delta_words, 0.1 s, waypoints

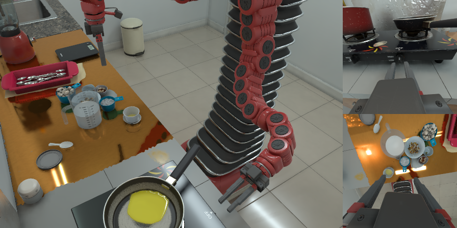R -264 523 935, 0 100 0, -26 0 96, 80. L 158 728 435, -76 31 -57, -60 0 80, 24. Camera 799, 0 66 75, 100 0 0

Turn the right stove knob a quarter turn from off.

R right 0 tipaway 0 L left 21 down 7 near 15 tipaway 0
